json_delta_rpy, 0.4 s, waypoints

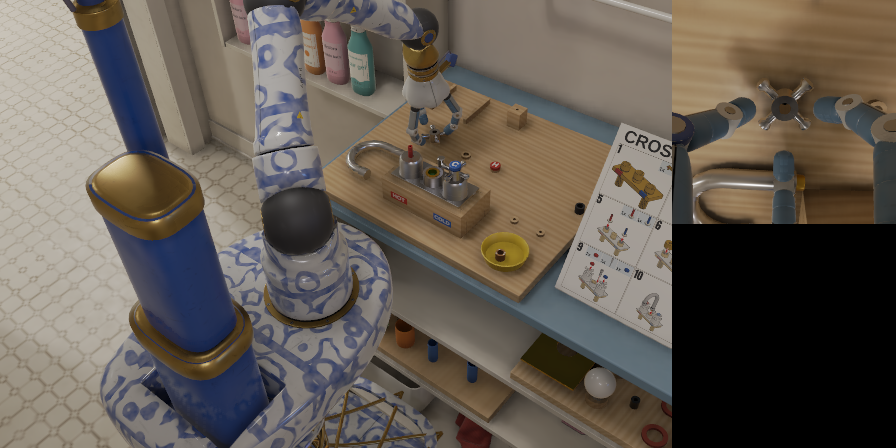R 541 103 800, 13 0 -99, -49 -87 -6, 50, tips 0 -32 146, 29 17 146, -29 16 147. Base. Camera -485 -652 1799, 49 52 -70, 65 -76 -10

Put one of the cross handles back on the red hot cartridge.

{"arm": {"position": {"x": 0.3, "y": -0.6, "z": -19.1}, "rotation": {"roll": 0.2, "pitch": -0.2, "yaw": 0.0}, "grip": 0.24, "thumb": {"thumb_x": 0.0, "thumb_y": 7.7, "thumb_z": 0.0}, "index": {"index_x": -5.4, "index_y": -3.7, "index_z": 0.0}, "middle": {"middle_x": 7.9, "middle_y": -4.8, "middle_z": 0.0}}, "base": {"forward": 0.1, "left": 0.0, "turn_left": 0.0}}
